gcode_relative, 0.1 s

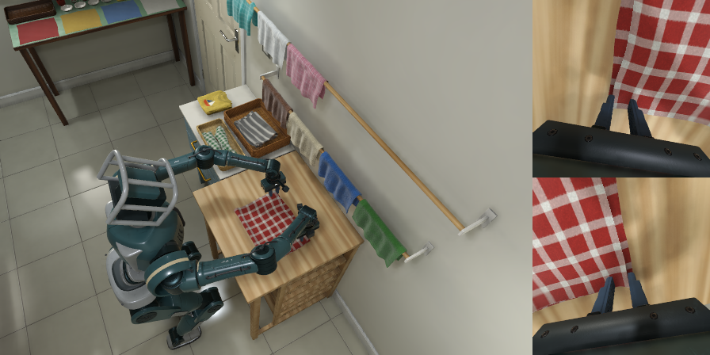R 626 -214 32, 7 -1 -100, 100 -1 7, 25. L 621 57 35, 9 0 -100, -100 2 -9, 25. Base. Camera 66 -754 1510, 31 50 -81, 87 -49 3

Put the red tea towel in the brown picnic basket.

T1 G91 G1 X4.7 Y-0.3 Z2.3 A-0.2 B-1.0 C0.0 S26.2
T2 G91 G1 X4.5 Y0.0 Z2.0 A-0.1 B-1.0 C0.0 S26.4
